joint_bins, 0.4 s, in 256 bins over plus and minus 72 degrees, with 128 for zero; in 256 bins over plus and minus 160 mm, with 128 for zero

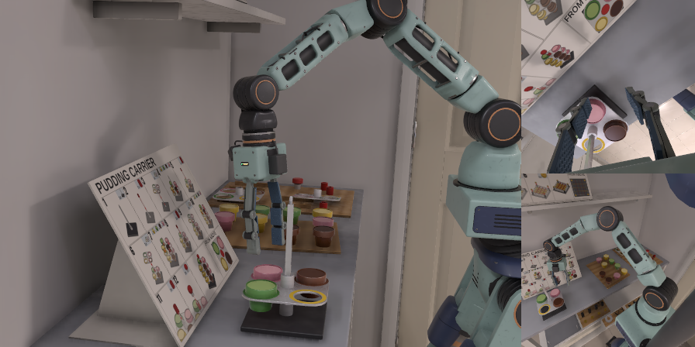R joints -10 46 30 83 -17 59 70, 499 298 115, -11 7 -99, -49 -87 -1, 67. Torso joints 406. Base. Camera 368 1407 474, 13 -97 -20, -99 -14 3

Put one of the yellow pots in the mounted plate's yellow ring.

143 119 127 145 121 117 116 124 128 128 128 128
